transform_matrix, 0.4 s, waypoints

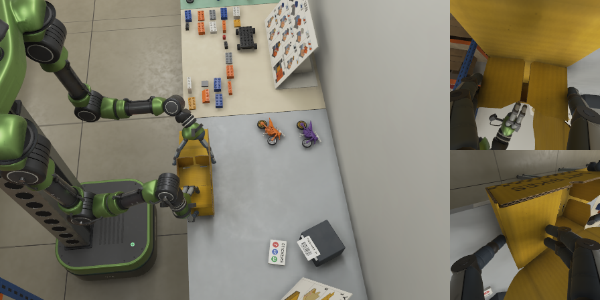R 513 -200 880, 32 43 -84, 1 89 46, 62, tips 0 -40 146, 12 41 146, -12 38 147. L 517 -11 851, -5 -81 -58, 100 -2 -6, 126, tips 0 77 144, 12 -75 146, -12 -78 145. Base. Camera 611 -849 2419, 2 49 -87, 100 -8 -3
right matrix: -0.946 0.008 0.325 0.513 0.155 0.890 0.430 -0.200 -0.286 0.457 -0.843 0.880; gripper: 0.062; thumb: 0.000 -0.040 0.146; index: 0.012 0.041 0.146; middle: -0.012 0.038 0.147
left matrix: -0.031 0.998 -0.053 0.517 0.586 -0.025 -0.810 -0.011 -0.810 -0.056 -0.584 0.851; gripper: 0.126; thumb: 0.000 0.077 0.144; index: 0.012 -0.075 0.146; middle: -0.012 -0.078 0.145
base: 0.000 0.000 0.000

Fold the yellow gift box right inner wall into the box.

right matrix: -0.928 0.007 0.372 0.514 0.078 0.981 0.177 -0.200 -0.363 0.193 -0.911 0.852; gripper: 0.047; thumb: 0.000 -0.032 0.145; index: 0.012 0.032 0.146; middle: -0.012 0.032 0.146
left matrix: -0.030 0.998 -0.051 0.518 0.586 -0.024 -0.810 -0.012 -0.810 -0.054 -0.584 0.850; gripper: 0.122; thumb: 0.000 0.073 0.146; index: 0.012 -0.073 0.146; middle: -0.012 -0.074 0.147
